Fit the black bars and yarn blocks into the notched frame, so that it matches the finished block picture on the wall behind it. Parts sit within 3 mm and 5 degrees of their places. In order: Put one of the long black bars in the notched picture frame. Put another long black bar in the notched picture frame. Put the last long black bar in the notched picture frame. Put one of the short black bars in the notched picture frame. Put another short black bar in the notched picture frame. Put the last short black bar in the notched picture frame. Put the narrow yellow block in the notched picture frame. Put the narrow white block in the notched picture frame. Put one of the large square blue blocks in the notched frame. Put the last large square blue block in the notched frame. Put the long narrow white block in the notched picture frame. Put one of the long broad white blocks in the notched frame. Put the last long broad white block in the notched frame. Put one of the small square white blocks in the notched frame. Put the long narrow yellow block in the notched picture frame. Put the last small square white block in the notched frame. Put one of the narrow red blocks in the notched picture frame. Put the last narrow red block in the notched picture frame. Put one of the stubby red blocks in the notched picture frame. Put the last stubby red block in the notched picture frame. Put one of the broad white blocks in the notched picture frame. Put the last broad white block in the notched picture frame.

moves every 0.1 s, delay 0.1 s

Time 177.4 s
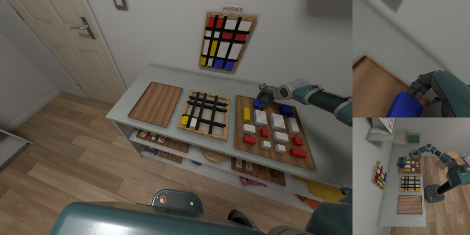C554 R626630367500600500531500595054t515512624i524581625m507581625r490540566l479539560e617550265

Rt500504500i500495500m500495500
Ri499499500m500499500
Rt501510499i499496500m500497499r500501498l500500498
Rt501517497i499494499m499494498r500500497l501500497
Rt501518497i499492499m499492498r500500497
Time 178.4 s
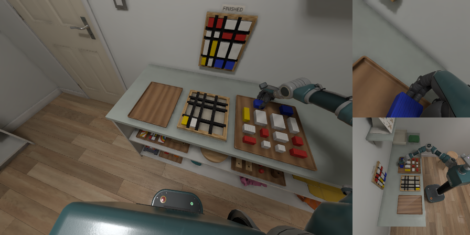C554 R626627367500600500531500595048t515515624i524578626m507578625r490540560l479539554e618550265

R488471494500500499500m499491498r500501497l500501498e503486493
R477470490
R463480484499500499500
R452491479499500498500r499501499l500501499
R448498477499500498500
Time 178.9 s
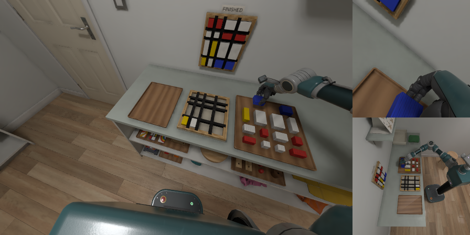C554 R614616362502600499531500595048t515515624i523578626m506578625r491541557l479541552e620544260

R447499477499500498500e500496499
R447500477499500498500t500517497r500501499l500501499e498494503
R447500477499500498500
R447500476498500498500
R447500476498500498500
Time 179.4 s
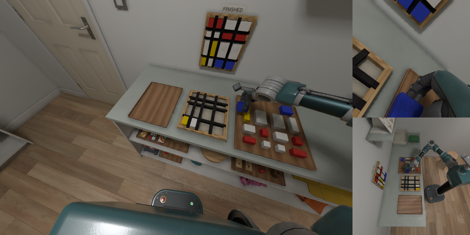C554 R587616350506600498532500595048t514515624i523578626m506578625r490542556l478542551e620542259

R447500477499500498500
R447500477499500498500e488496523
R447499477499500498500e483493528
R448500477498500498500e481494530
R450500478498500498500e479496531
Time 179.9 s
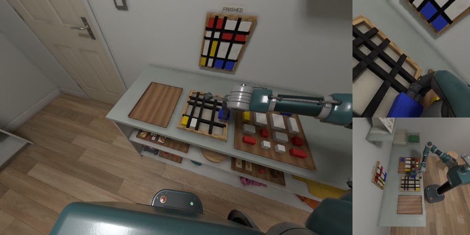C554 R560616338510599497532500595048t514515624i523578626m506578625r490542556l478542551e614540270

R454500480e475497531
R461503483499500499500
R469507486499499499500
R480511490
R489513494500500499500
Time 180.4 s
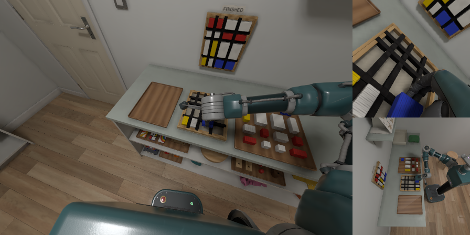C554 R539619329512599495531501595048t514515624i523578626m506578625r490542556l478542551e601541288

R495509498
hold
R499500499
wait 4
R499500500
hold
